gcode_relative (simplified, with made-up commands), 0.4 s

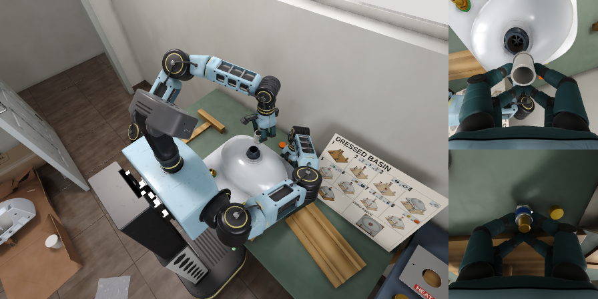R 542 -120 31, -14 1 -99, -7 -100 0, 18, tips 19 -16 130, 19 18 131, -19 6 127, -19 -4 126. L 414 -48 324, 1 0 -100, 42 91 0, 25, tips 19 20 130, 19 -21 130, -19 -5 126, -19 6 127. Base. Camera -43 -388 1013, 35 47 -81, 73 -68 -7

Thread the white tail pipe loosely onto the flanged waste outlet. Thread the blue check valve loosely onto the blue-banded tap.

T1 G91 G1 X0.0 Y0.0 Z0.0 A0.0 B0.0 C0.0 S2.8
T1 M100 (index) 1.0 0.0 -1.0
T2 G91 G1 X-3.8 Y-3.9 Z-2.3 A0.3 B0.0 C2.1 S9.9
